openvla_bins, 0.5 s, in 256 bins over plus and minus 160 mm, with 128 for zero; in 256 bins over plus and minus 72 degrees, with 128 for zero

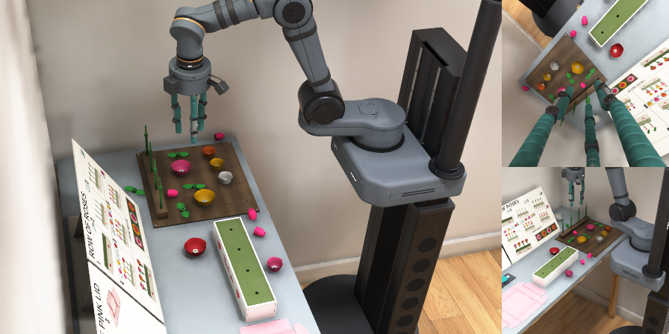R -153 -94 1782, -4 77 64, 26 63 -73, 50. Base. Camera 1332, 5 -77 -63

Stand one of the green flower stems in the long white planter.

127 155 150 128 128 128 100 128 128 128
